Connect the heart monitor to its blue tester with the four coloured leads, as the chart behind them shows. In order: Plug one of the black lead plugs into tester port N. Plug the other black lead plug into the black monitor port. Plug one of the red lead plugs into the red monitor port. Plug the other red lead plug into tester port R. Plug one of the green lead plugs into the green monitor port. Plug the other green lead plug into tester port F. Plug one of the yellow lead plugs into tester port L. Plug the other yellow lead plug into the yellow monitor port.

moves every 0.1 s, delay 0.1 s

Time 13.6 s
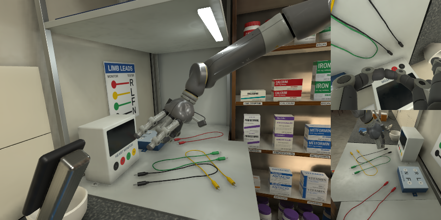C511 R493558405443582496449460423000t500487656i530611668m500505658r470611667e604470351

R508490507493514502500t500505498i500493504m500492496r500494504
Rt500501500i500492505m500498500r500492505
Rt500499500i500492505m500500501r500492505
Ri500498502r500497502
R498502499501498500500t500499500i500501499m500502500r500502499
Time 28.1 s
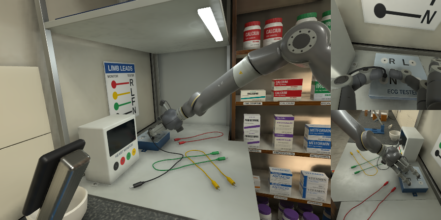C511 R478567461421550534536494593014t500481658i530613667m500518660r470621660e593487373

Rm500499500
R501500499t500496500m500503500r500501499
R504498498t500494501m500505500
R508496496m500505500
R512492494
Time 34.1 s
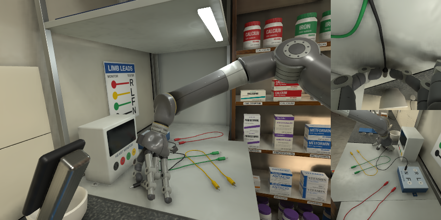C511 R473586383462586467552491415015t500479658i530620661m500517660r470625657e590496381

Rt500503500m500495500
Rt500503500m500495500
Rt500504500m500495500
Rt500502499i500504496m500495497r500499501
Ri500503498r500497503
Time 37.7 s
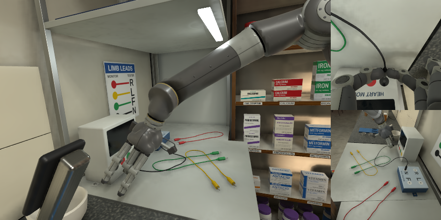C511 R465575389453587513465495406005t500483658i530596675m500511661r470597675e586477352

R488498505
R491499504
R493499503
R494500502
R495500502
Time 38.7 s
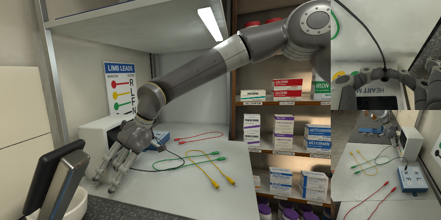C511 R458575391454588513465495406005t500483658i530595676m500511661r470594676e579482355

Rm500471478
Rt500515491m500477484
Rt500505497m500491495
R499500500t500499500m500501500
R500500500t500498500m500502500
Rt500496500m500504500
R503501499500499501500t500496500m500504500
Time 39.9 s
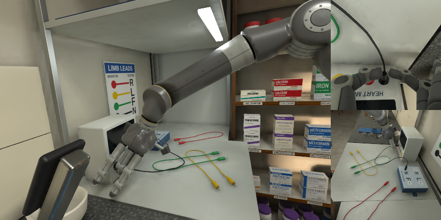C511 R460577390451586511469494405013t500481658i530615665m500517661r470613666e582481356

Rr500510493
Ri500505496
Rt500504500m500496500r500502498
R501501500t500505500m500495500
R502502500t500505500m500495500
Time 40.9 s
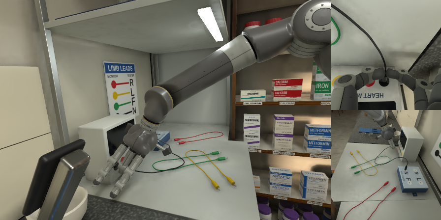C511 R461577390451586511469494405001t500486659i530625657m500510661r470621660e583481356

R497499501t500517488i500491508m500474481r500495504
R495499502t500515491i500491507m500477485r500494505
R492499503501499500500t500515490i500492506m500477484r500497503
R490499504i500493505r500498501
R489498504t500516490i500492505m500476483
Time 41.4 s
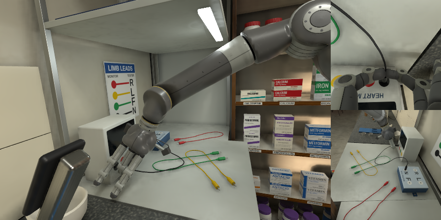C511 R460578390451587511469495405000t500488657i530614666m500508659r470612668e582481357

R490498504i500493505m500475483r500496502
R492499503t500516490i500494504r500494504
R491499504i500495503m500474482r500493504
Ri500498501r500494504
R494499502t500511493i500504497m500482488r500502499
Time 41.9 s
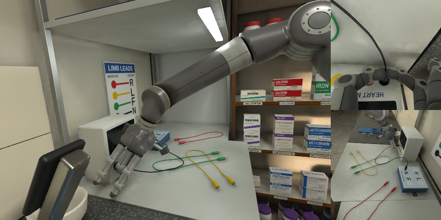C511 R459577391451587511469495405000t500488657i530604672m500508659r470605671e581482357

R498499501t500501498i500513491m500497497r500513491
R500499500t500494501i500515490m500508501r500514490
R501499500t500492501i500515489m500509501r500513490
Rt500492501i500510492m500510501r500511491
Rt500495501i500506495m500505501
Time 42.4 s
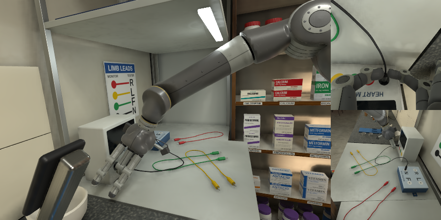C511 R460577391451586511470495405010t500482658i530621661m500515660r470619662e582481357

Rt500499500m500501500
Rm500499500
R501499500t500497500m500503500
R502496499t500495500m500505500
R504491499t500495500m500505500
R509486500
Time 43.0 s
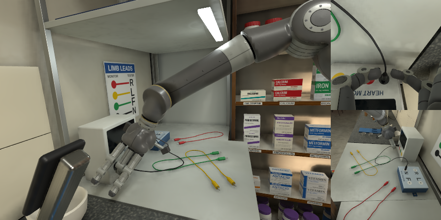C511 R460576391451586511470495405021t500477658i530624658m500521660r470624657e582481356

R514482501t500498500
R519480507
R523481515499498500500
R527485527499497499500
R530489535499496499500
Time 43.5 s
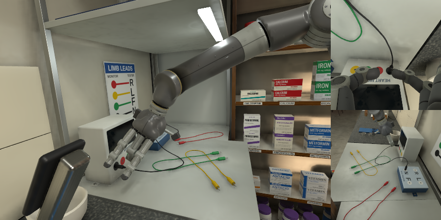C511 R470566395451586510471495404026t500475658i530624658m500523660r470625657e591476355

R530494541499495499500
R530499547499494499500
R530503549499493499500
R531504548499492500500
R531504547499491500500
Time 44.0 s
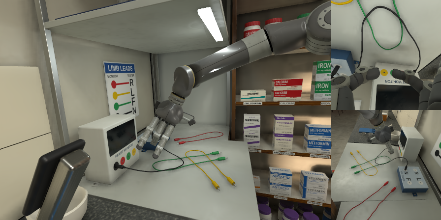C511 R487564420451587503483494402026t500474658i530624658m500523660r470625657e602479367

R531506548499491500500
R530507548499490500500
R530508548499490500500
R530509547499490500500
R528511545499490500500
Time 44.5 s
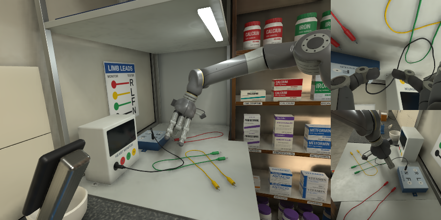C511 R504568447452587492502492400026t500474658i530624658m500523660r470625657e609492384

R521511534499492501500
R513509522500495501500e503525518
R510507516500496500500e510531521
R510506515500496500500e512537523
R509507514500497500500e510534518
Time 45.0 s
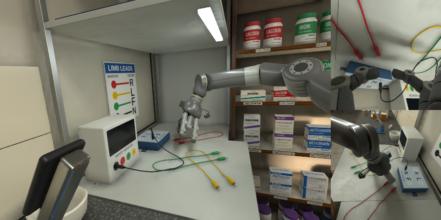C511 R514573462452587484515490402026t500474658i530624658m500523660r470625657e611510397

R505505508500498500500e507532515
R504504507500498500500e505534514
R505504508e503527510
Re502513504
hold
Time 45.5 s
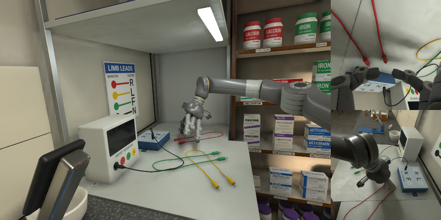C511 R517576467453586482518490402026t500474658i530624658m500523660r470625657e615528406

hold
hold
R500500500
R500501500
R499506500
R499511500
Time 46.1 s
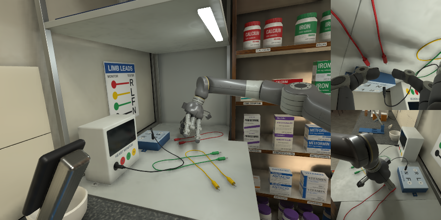C511 R517576467453586483518490402026t500474658i530624658m500523660r470625657e615528406

R499516500
R500518499
R500516500
R500512500
R500509500
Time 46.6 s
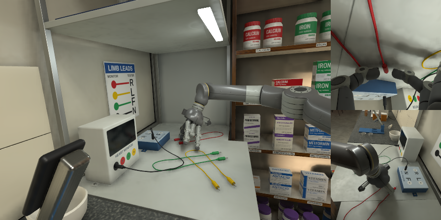C511 R516584467453586483518490402026t500474658i530624658m500523660r470625657e616532407

R501506500
R501503500
hold
hold
Rt500505501m500495500
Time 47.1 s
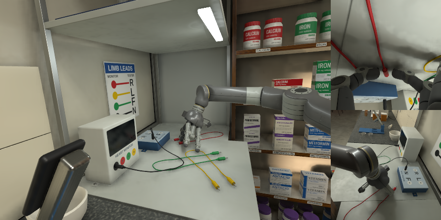C511 R516586467453586483518491402025t500475657i530624658m500523660r470625657e617533407

hold
Rm500495500
Rt500503500m500495500
Rt500503500m500495500
Rm500495500
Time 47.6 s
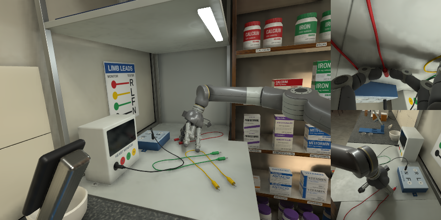C511 R517586467453586483518491402014t500480658i530624658m500517660r470625657e617533407

Rt500503500m500495500
Rt500504500m500495500
Rm500498500
Rt500501499i500499500m500495497r500499501
Ri500498501r500496503
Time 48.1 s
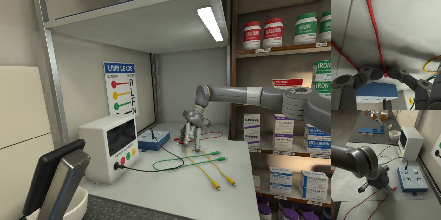C511 R517586467453586483518491402007t500483658i530624658m500513661r470625657e617533407

Rt500502498i500498502m500493496r500495504
Rt500503499m500494497r500495504
hold
hold
R500498500i500499500r500498502
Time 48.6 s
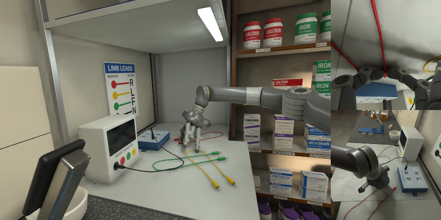C511 R517586467453586483518490402006t500483657i530621660m500512660r470619661e617533407

R500495500i500499501m500493497r500497502
R499488499t500504498i500499501r500497503
R498480496t500505497i500495504m500492496r500496503
R495472491500501500500t500506497i500496503m500491496r500494504
R491468485499502501500i500496503m500491495r500497502
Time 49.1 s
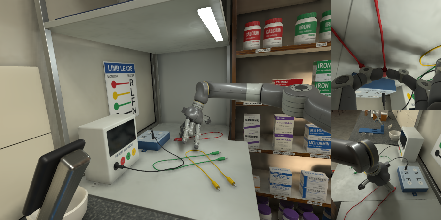C511 R516580466453586483518490402005t500482658i530618663m500511660r470615665e616530407

R486468475499503501500t500507497i500495504m500490495r500495503e506484496
R481471466498504500500t500508496i500493505m500489494r500493504
R476476459497505500500i500495504m500488494
R474483454496506501500t500509495i500499501m500487492r500494503
R473489451495508501500i500499500m500486492r500498502
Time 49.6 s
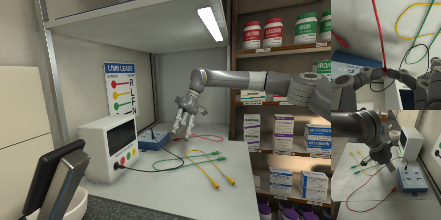C511 R505564448451585483510487401005t500483658i530611668m500511661r470606670e619520403

R473493451495509501500t500510495i500502498e506492497
R471497449495509502500t500510494i500503498m500485491r500501499e503495498
R471500450494510502500m500484490r500501499e500495498
R472504450493511502500t500511494m500483490r500502498e497496498
R473508451493511502500t500511493i500504497m500482489e495497498
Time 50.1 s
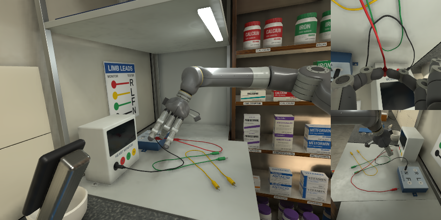C511 R490562420446583485492477403005t500483658i530612667m500511661r470605671e621515401

R475515456493510501500t500512493e492499499
R476520461493510501500e490502500
R479522470495508502500t500513492i500500499m500480487r500499501
R483522479496505502500
R488517490497503501500
